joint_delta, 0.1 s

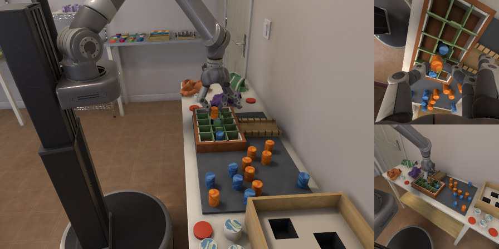R joints -33 44 -53 118 38 52 -70, 524 -81 972, 0 -1 -100, 100 8 0, 27, tips 0 -26 176, 30 105 172, 0 24 178, -30 100 175. Torso joints 865. Camera 198 -930 1453, 20 82 -53, 97 -26 -4

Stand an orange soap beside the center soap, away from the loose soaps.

R449521494473501522571485t500508497i500500500m500488496r500500500 T501
